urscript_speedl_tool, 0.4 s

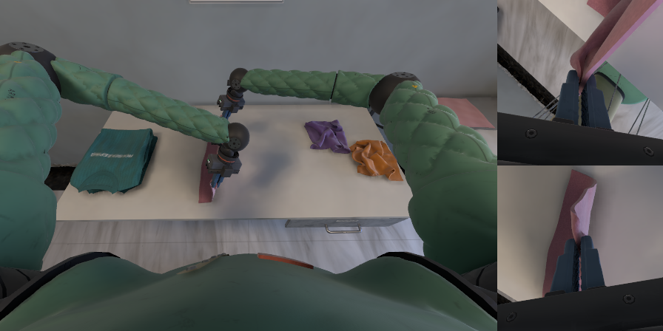R -113 594 664, -39 92 1, 80 34 49, 5. L -121 592 308, -39 86 -32, 84 48 26, 5. Base. Head 0 56. Camera 1578, 0 84 55, 100 0 0

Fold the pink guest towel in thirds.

speedl(in_tool([-0.090, 0.159, 0.052, 0.29, 0.16, 0.00]), a=5) # right
rq_move(250) # right
speedl(in_tool([-0.040, 0.180, 0.048, 0.24, 0.30, -0.08]), a=5) # left
rq_move(247) # left
set_base([0.000, 0.000, 0.000])
set_head([0.00, 0.00])
